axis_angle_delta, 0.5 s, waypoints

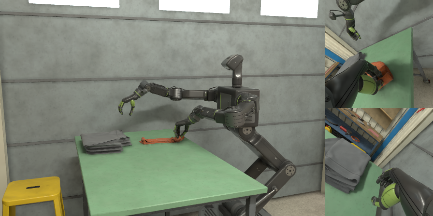R 727 -186 978, 17 2 -98, 98 3 18, 40, tips 15 19 125, 21 74 126, 4 74 125, -13 75 122, -28 76 109. L 419 50 858, 14 -15 -98, -68 70 -21, 0, tips 18 -45 122, 23 -60 126, 4 -56 125, -13 -51 122, -28 -53 109. Base. Camera 961 1824 1329, -23 -96 -16, -97 23 0

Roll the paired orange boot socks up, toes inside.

right position: 0.0 0.0 0.0; gripper: 4.0; thumb: 0.0 0.0 0.0; index: 0.0 0.0 0.0; middle: 0.0 0.0 0.0; ring: 0.0 0.0 0.0; little: 0.0 0.0 0.0
left position: 0.9 -0.7 1.8; rotation: 0.67 0.71 0.20 20.2; gripper: 0.0; thumb: 0.1 -2.7 -1.5; index: -0.3 2.2 -0.9; middle: 0.1 1.0 -0.5; ring: 0.0 0.1 0.0; little: 0.0 0.0 0.0
base: 0.0 0.0 0.0
